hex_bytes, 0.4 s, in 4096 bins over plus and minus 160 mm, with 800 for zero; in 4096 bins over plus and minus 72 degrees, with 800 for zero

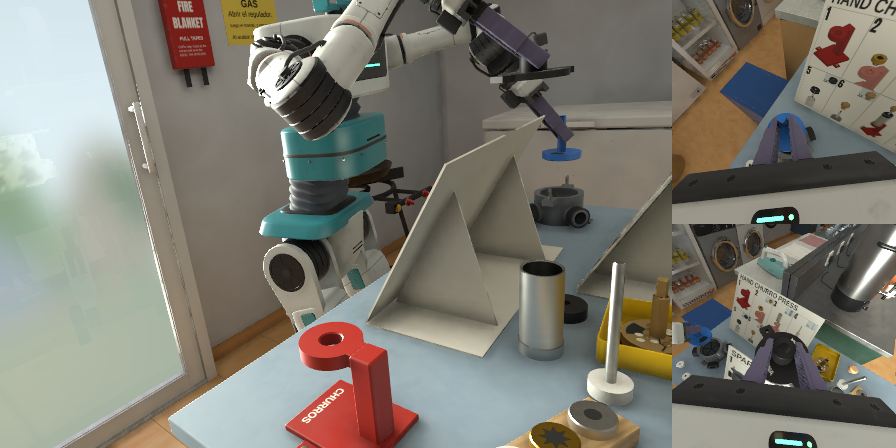R 309 14 763, 73 66 -16, -22 0 -98, 39. L 486 187 1042, 62 78 -3, -4 0 -100, 17. Base. Camera 386, -4 31 95, 99 12 0

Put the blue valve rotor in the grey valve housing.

800800800800800800C266147F5A338218047DAE7D800800800
